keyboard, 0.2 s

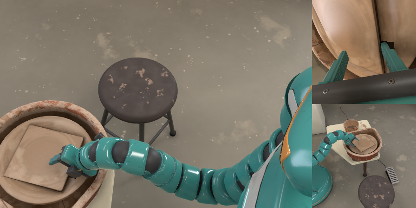R -210 1097 494, -60 79 15, 76 61 -19, 65. Camera 1695, 6 83 56, 100 -7 0

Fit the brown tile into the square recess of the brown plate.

> d3 s1 x1
